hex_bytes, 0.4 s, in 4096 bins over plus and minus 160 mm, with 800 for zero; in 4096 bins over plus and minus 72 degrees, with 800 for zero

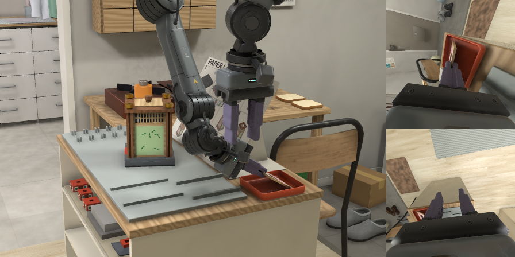R 96 319 958, 0 100 0, -89 0 -45, 39. L 183 544 1333, 76 53 37, -48 85 -23, 4. Base. Camera 1362, 0 31 95, 100 -2 0

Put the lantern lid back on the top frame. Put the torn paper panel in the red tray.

80080080080080080095C8017FB8068008008008E2800800800
